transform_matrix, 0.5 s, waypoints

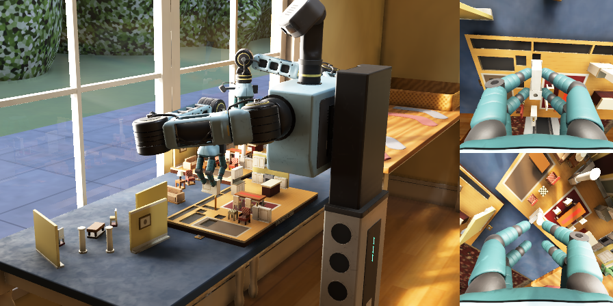R 482 -359 201, 0 0 -100, 73 -69 0, 16, tips 19 -17 131, 19 16 131, -19 16 131, -19 -17 131. L 340 56 97, -1 0 -100, 4 -100 0, 9, tips 19 13 130, 19 -12 130, -19 -17 131, -19 14 131. Base. Camera -652 1514 671, 52 -81 -27, -84 -54 1
right matrix: 0.686 0.727 -0.001 0.482 0.727 -0.686 0.002 -0.359 0.001 -0.002 -1.000 0.201; gripper: 0.016; thumb: 0.019 -0.017 0.131; index: 0.019 0.016 0.131; middle: -0.019 0.016 0.131; ring: -0.019 -0.017 0.131
left matrix: 0.999 0.045 -0.008 0.340 0.045 -0.999 0.004 0.056 -0.008 -0.005 -1.000 0.097; gripper: 0.009; thumb: 0.019 0.013 0.130; index: 0.019 -0.012 0.130; middle: -0.019 -0.017 0.131; ring: -0.019 0.014 0.131
base: 0.000 0.000 0.000

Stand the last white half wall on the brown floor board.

right matrix: 0.686 0.727 0.001 0.482 0.727 -0.686 0.002 -0.359 0.002 -0.001 -1.000 0.201; gripper: 0.017; middle: -0.019 0.017 0.131; ring: -0.019 -0.016 0.131
left matrix: 0.999 0.045 -0.007 0.340 0.045 -0.999 0.004 0.056 -0.007 -0.004 -1.000 0.083; gripper: 0.000; thumb: 0.019 0.006 0.128; index: 0.019 -0.001 0.125; middle: -0.019 -0.002 0.125; ring: -0.019 -0.001 0.125
